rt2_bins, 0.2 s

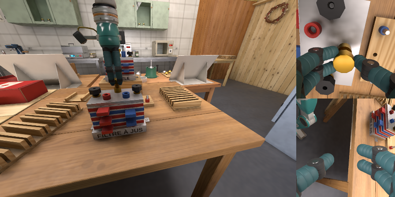R 296 -223 280, -10 73 -68, 55 61 57, 30, tips 0 -24 145, 12 23 147, -12 23 146. L 423 286 167, 0 -1 -100, 71 70 0, 18, tips 0 17 145, 12 -17 146, -12 -18 146. Base. Head 28 27. Camera 189 43 256, 79 42 -45, 47 -88 0

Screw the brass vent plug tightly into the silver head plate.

0 128 128 128 128 128 128 194 128 128 128 128 128 128 128 128 128 128 127 128 130 128 44 249 128 128 128 128 128 128 128 128 128 128 128 128 128 128
